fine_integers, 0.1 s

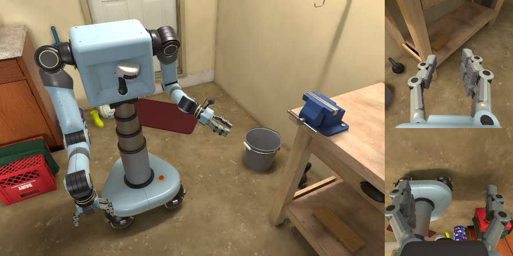R 501 -241 687, -8 0 -100, 0 -100 0, 104. L 372 402 801, 70 62 -36, 65 -76 -3, 41. Camera 1125 -116 1539, -71 32 -63, 41 91 -1
50073,-24078,68671,31344,-4,-1282,10400,37224,40168,80137,-21632,-7786,-14596,4098

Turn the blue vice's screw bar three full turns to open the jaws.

50075,-24074,68628,31349,-5,-1301,10397,41071,41207,83399,-20075,-8618,-14410,108
